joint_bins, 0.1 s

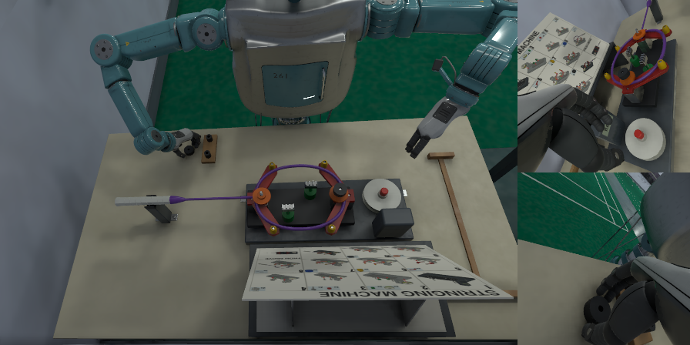R joints 35 87 -58 112 108 -78 -124, 247 -392 15, 0 0 -100, -76 65 0, 44, tips 15 17 124, 24 77 125, 6 76 125. L joints 102 85 -76 125 100 -65 -2, 427 300 265, 0 0 -100, -73 68 0, 37, tips 15 -21 124, 24 -72 125, 6 -73 125. Torso joints 248. Base. Camera 868 -49 972, -47 -8 -88, 0 100 -9

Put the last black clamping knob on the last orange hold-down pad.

128 128 128 128 128 128 128 81 128 127 128 128 128 128 128 128 128 128 128 128 128 128 128 128 98 128 128 128 128 128 128 128 128 128 128 128 128 128
